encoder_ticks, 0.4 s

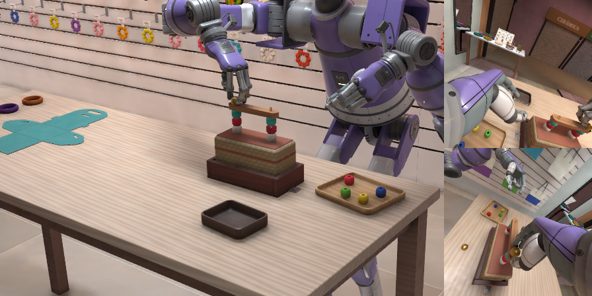R joints 130 31 -80 91 103 -67 -11, 540 5 204, 0 -1 -100, 31 95 -1, 28, tips 14 26 124, 24 68 125, 6 69 125, -10 40 65. L joints 53 43 19 125 67 -84 64, 513 259 226, 30 -76 -57, -93 -37 0, 22, tips 15 -21 125, 15 -73 125, 6 -44 74, -10 -40 66. Torso joints 327. Base. Camera 1856 1077 736, -71 -60 -36, -63 77 -5
3526,2401,1140,3086,3218,1282,1922,28,14,26,124,24,68,125,6,69,125,-10,40,65,2653,2539,2266,3471,2814,1097,2782,22,15,-21,125,15,-73,125,6,-44,74,-10,-40,66,327,0,0,2048

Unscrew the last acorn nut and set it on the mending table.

3650,2386,1011,3251,2922,1237,2692,29,15,25,124,24,68,125,6,68,125,-10,40,65,2656,2541,2266,3471,2815,1095,2784,22,15,-21,125,15,-73,125,6,-43,73,-10,-40,66,326,0,0,2048
